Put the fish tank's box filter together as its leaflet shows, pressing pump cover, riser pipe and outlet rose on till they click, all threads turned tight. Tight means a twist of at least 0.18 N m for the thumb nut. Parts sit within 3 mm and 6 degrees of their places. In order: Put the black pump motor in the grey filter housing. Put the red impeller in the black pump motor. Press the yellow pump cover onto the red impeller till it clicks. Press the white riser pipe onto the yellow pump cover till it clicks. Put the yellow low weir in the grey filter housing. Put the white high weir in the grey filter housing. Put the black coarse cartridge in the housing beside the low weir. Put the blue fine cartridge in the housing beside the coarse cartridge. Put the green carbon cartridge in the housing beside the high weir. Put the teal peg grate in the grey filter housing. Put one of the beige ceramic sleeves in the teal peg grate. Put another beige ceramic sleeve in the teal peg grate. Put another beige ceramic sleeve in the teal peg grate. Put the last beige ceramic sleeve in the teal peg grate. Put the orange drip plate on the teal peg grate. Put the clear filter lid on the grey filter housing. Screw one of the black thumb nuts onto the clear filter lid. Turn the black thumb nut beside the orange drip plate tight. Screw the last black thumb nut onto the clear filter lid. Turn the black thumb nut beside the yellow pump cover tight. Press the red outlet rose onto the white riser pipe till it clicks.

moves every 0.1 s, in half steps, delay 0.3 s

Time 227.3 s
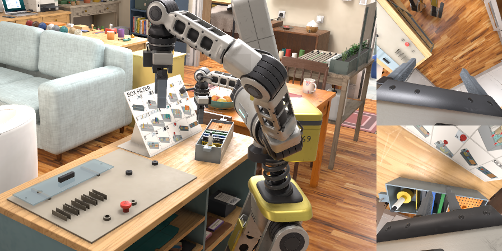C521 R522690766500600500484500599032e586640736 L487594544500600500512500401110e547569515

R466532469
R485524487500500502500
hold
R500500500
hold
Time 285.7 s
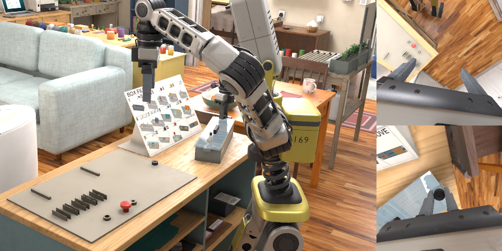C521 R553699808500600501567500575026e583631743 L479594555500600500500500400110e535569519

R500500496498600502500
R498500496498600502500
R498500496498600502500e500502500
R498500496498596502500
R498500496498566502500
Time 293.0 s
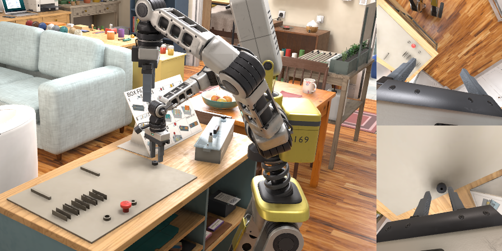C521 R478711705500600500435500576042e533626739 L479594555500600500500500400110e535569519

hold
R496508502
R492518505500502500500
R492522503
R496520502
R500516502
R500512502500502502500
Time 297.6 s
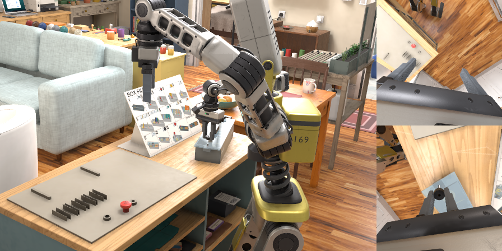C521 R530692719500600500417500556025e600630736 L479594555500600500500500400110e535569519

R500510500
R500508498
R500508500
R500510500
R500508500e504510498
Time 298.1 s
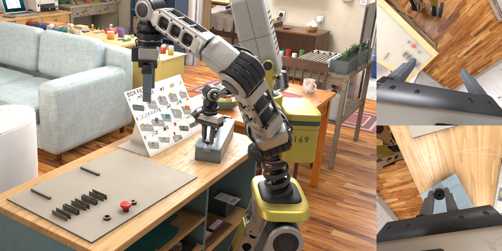C521 R530696719500600500417500556025e599629737 L479594555500600500500500400110e535569519

Re504508498
hold
hold
hold
R500502502498542502500
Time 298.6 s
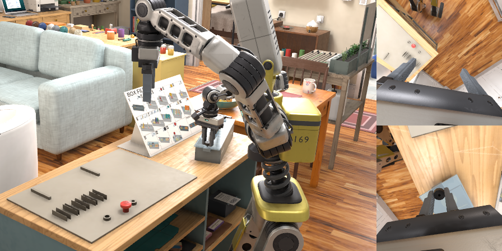C521 R530697719500600500417500556025e599630737 L479594555500600500500500400110e535568519

R500502502498586502500e504514494
R500502502500604500500
R500502502500606500500e500516496
R500502502500606500500
R500502502500606500500e502514496
R500500502500604500500e502522494
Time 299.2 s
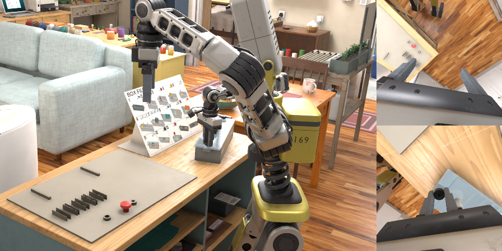C521 R530697719499600500446500584024e600632736 L479594555500600500500500400110e535569519

R500500502498604500500
R500500500498604500500e500514496
R500500500498604500500e502518494
R500500500498606500500e503522492
R500500500498606500500
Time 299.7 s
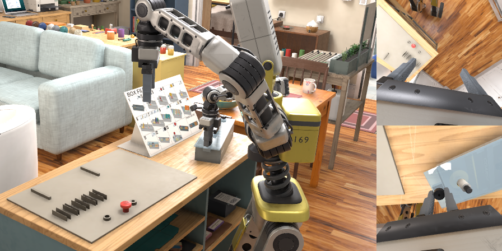C521 R530698719499600500550500587024e601636735 L479594555500600500500500400110e535569519

R500500500500604500500e502520494
R500500500500604500500
R500500500498604502500e503526488
R500500500498604502500
R500500500500604500500e501526490
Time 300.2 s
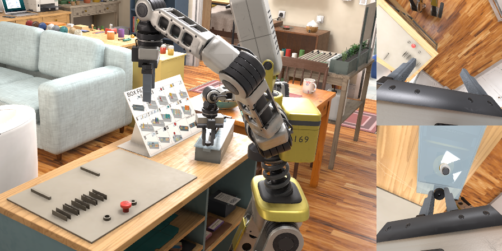C521 R530698719500600500600500506024e601641734 L479594555500600500500500400110e535568519

R500500500500598500500
R498500500500560500500
R498500500500520500500
hold
hold
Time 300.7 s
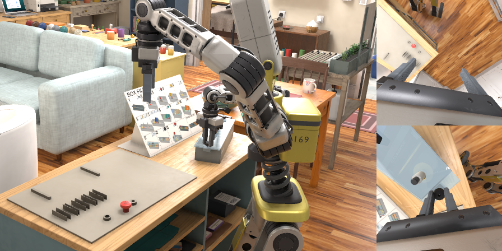C521 R530698719499600500562500422024e602648731 L479594555500600500500500400110e535568519

R498500500500500500511
hold
hold
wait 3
R500500500
hold
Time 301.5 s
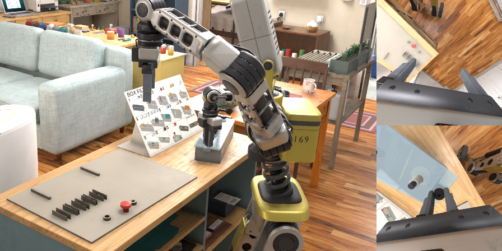C521 R530698719500600500554500416024e601648731 L479594555500600500500500400110e535568519

R502500500500476500500e500498500
R500500500500434500500e500490504
R500500500500404500500
R500500500500394500500e497474510
R500500500502394500500e497480508
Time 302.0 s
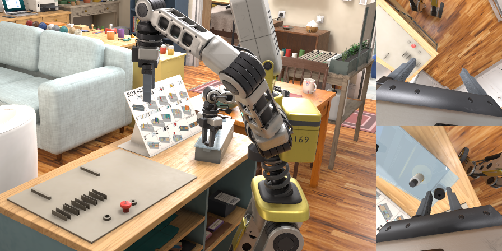C521 R530698719499600500560500420035e601648731 L479594555500600500500500400110e535569519

R500500500502394500500e498482506
R500500500500392500500
R500500500500392500500e500480506
R500500500500394500500
R500500500500394500500e498484506
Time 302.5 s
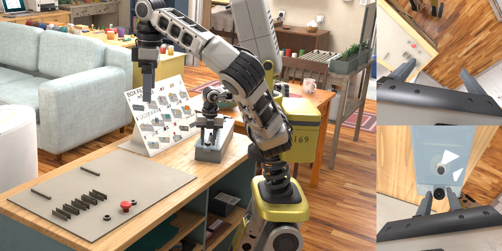C521 R530698719500600500599500514035e601642734 L479594555500600500499500400110e535569519

R500500500502394500500
R498498500502394502500e498482504
R500500500500392500500e498484504
R500500500500392500500e498486504
R500500500500394500500
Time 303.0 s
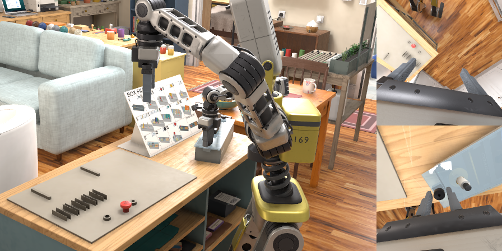C521 R530698719500600500541500591035e600636736 L479594555500600500500500400110e535569519

R500500500500394500500e500490502
R500500500502394500500
R500500500502394500500e498486504
R500500500500394500500
R500500500500394500500e496490502
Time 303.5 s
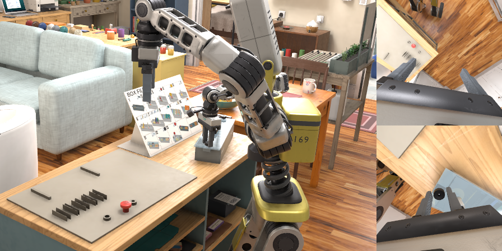C521 R530697719500600500445500584035e600632736 L479594555500600500499500400110e535568519

R500500500500392500500
R500500500500392500500e496492502
R500500500502394500500
R500500500502394500500e498490502
R500500500500394500500
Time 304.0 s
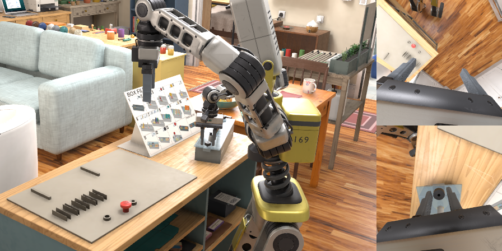C521 R530697719499600500400499508035e599628737 L479594555500600500500500400110e535569519

R500500500500394500500e498490502
R500500500500416500500
R500500500500460500500
hold
hold
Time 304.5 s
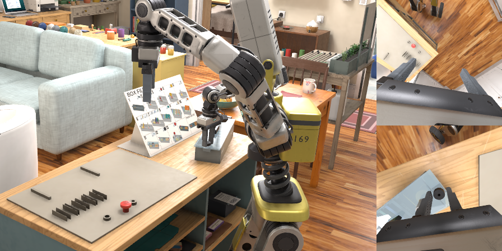C521 R530698719499600500439500420035e598625738 L479594555500600500500500400110e535568519

R500500500500500500465
hold
hold
hold
R500500500500524500500
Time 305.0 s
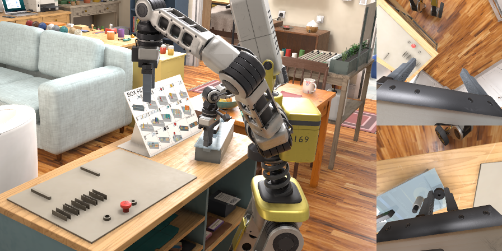C521 R530698719500600500455500411026e598624738 L479594555500600500500500400110e535568519

R500500500500568500500e504508498
R500500500500598500500
R500500500500608500500e500512498
R500500500500608500500
R498500500498608500500e504514498
R498500500498610500500
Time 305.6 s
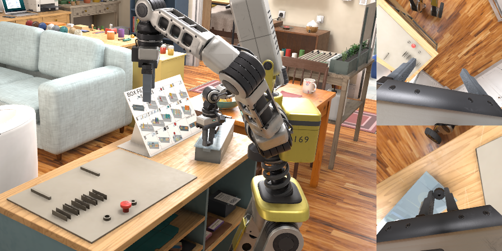C521 R530698719499600500421500438025e598625738 L479594555500600500500500400110e535568519

R498500500500610500500e504514498
R498500500500608500500e504520496
R498500500498608500500
R498500500498610500500e506516496
R498500500500610500500
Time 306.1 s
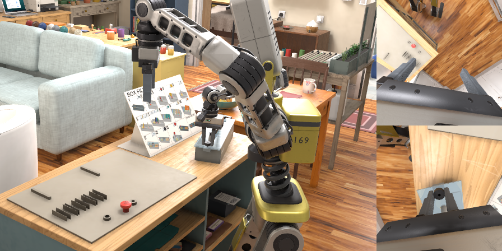C521 R530698719500600500406500535025e599629737 L479594555500600500499500400110e535569520

R498500500500608502500e502514496
R498500500498608502500e504516494
R498500500498610500500e506522494
R498500500500610502500
R498500502500610502500e504518494
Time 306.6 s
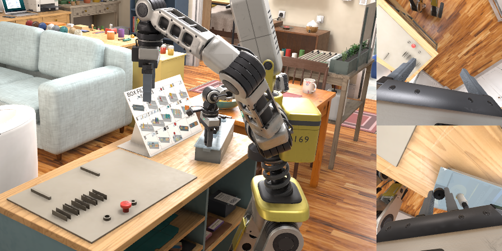C521 R530698719500600500481500598025e600633736 L479594555500600500500500400110e535569519

R498500502498608502500
R498500502498608502500e505520492
R498500502498610502500e505524490
R498500502500610502500e503526490
R498500502500608500500
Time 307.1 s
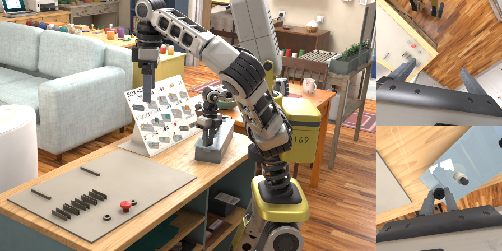C521 R530698719500600500574500567025e600637735 L479594555500600500500500400110e535569519

R498500502500608500500e502520494
R498500502500610502500e503528488
R500500502500610500500
R500500502500608500500e501526490
R500500502500584500500
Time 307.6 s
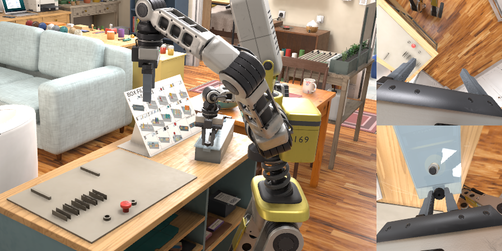C521 R530698719500600500598500481025e601643733 L479594555500600500500500400110e535568519

R500500502500542500500
hold
hold
R500500502500500500510
hold
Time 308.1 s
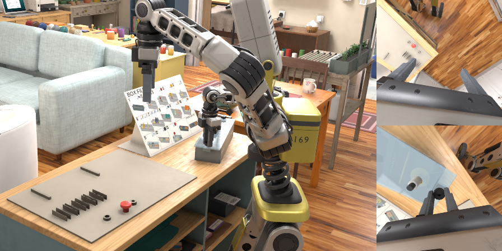C521 R530698719500600500546500411025e601648731 L479594555500600500500500400110e535569519

R500500500
hold
R500500498500490500500
R500500500500454500500e502494502
R500500500500414500500
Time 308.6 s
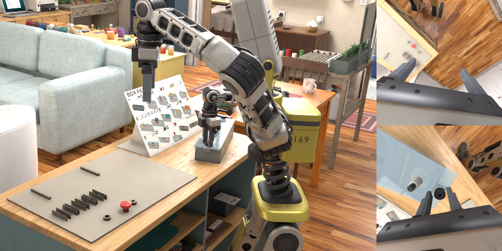C521 R530698719500600500545500411035e601648731 L479594555500600500500500400110e535569519

R500500500500394500500e501474510
R500500500500390500500e501478508
R500500500502392500500
R500500500502392500500e499478508
R500500500500390500500
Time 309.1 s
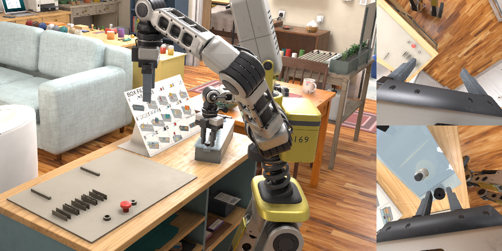C521 R530698719500600500585500448035e601645733 L479594555500600500500500400110e535569519

R500500500500390500500e500480506
R500500500500392500500e500486504
R500500500500392500500
R500500500500392500500e500480506
R500500500500390500500e500486504
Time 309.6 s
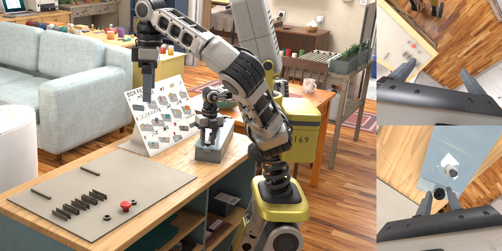C521 R530698719500600500589500546035e601638735 L479594555500600500500500400110e535569519

R500500500500390502500
R500500500502392502500e500484502
R500500500502392500500
R500500500500390500500e494486504
R500500500500390500500
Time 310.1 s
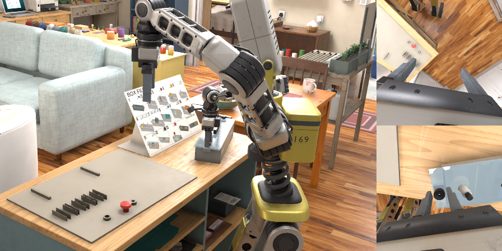C521 R530698719500600500506500600035e600634736 L479594555500600500500500400110e535568519

R500500500500392500500e498492502
R500500500502392500500
R500500500502392500500e494486504
R500500500500390500500e496490502
R500498500500390500500
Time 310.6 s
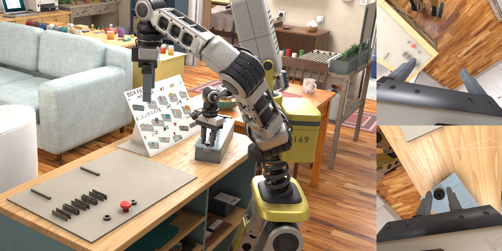C521 R530698719500600500418500557035e599630737 L479594555500600500500500400110e535568519

R500500500500392500500e494486504
R500502500500392500500
R500500502502390500500e498494500
R500498500502390500500
R500500500500392500500e496488504
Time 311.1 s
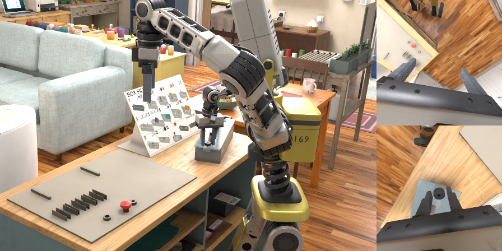C521 R530698719499600500405499469035e598626738 L479594555500600500500500400110e535569519

R500502500500400500500
R500500500500436500500
hold
hold
R500500500500500500465
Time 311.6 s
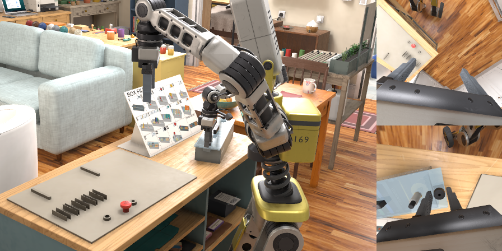C521 R530698719499600500485500401035e597623738 L479594555500600500500500400110e535569519

hold
hold
hold
R500500500500508500500e502508500
R500500500500546500500e502512496
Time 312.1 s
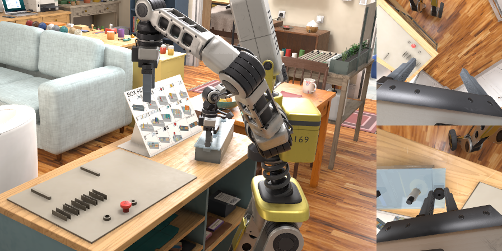C521 R530698719500600500496500400024e597622738 L479594555500600500500500400110e535568519

R500500500500586500500
R500500500500606500500e500508498
R500500500500610500500e504516496
R500500500500608500500
R498500500500608500500e502508500
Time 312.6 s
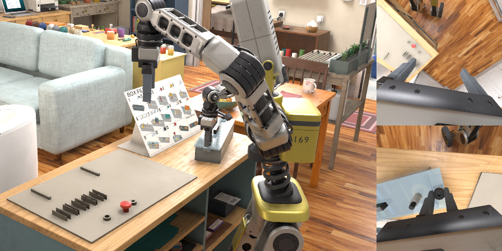C521 R530698719500600500472500404024e597624738 L479594555500600500500500400110e535569519

R498500500498610500500
R498500500498610500500e504518496
R498500500500608500500
R498500500500608500500e506514498
R498500500500610502500
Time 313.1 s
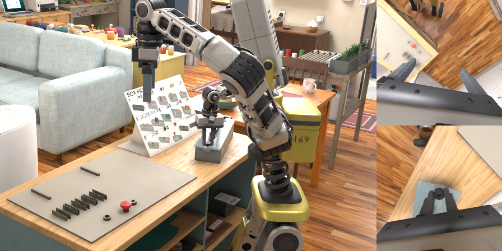C521 R530698719500600500401500484024e598627738 L479594555500600500500500400110e535568519

R498500500500610502500e504512496
R498500500498608500500e504518496
R498500500500608502500
R498500500500610502500e504518494
R498500500500610502500
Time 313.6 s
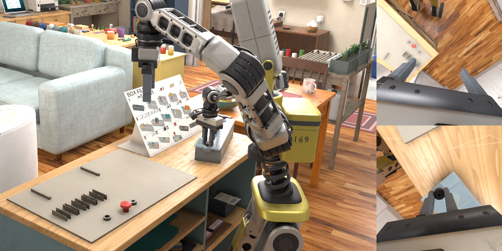C521 R530698719500600500428500569024e599630737 L479594555500600500500500400110e535569519

R498500502500608502500e500518494
R498500502500608500500
R498500502500610502500e505522492
R498500502500610502500
R498500502498610502500e501520492
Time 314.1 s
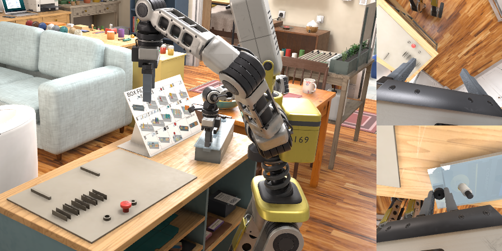C521 R530698719500600500531500595024e600635736 L479594555500600500500500400110e535569519

R498500502498610502500e501520492
R498500502500608502500e505526490
R498500502500608502500
R498500502500610502500e503524490
R498500502500610502500
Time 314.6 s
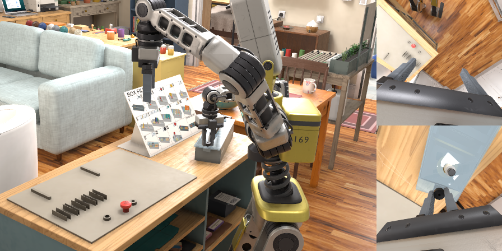C521 R530698719500600500598500522024e601640734 L479594555500600500500500400110e535569519

R500500502500610502500e505526488
R500500502500602502500e505530486
R500500502500564502500
hold
hold
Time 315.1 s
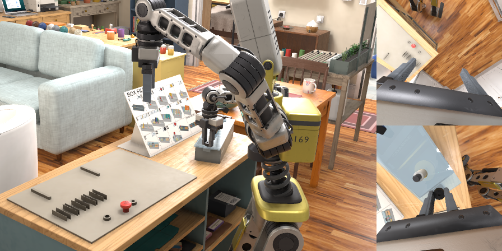C521 R530698719500600500577500436024e601646732 L479594555500600500500500400110e535569519

hold
R500500502500500502511
hold
R500500500
hold
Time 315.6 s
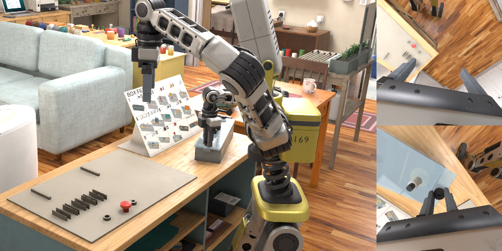C521 R530698719500600500546500411024e601648731 L479594555500600500500500400110e535569519

R500500498500474500500
R500500500500432500500e500486506
R500500500502402500500
R500500500502392500500e497474510
R500500500500390500500e497478508
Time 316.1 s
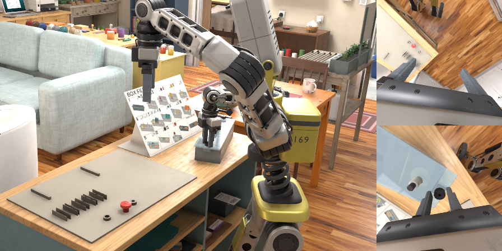C521 R530698719499600500553500415035e601648731 L479594555500600500500500400110e535569519

R500500500500390500500
R500500500502392500500e497478508
R500500500502392500500
R500500500500390500500e500486504
R500500500500390500500
